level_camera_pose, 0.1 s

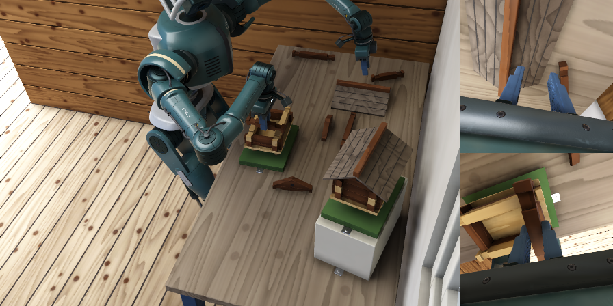R 16 1186 1291, 0 100 0, -40 0 -91, 17. L 409 1251 1637, 17 99 -2, 29 -3 96, 36. Base. Camera 1359, -6 71 70, 100 8 0
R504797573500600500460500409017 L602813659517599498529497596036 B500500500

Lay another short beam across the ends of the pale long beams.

R501800573500600500466500406000 L613815666520598500513498599036
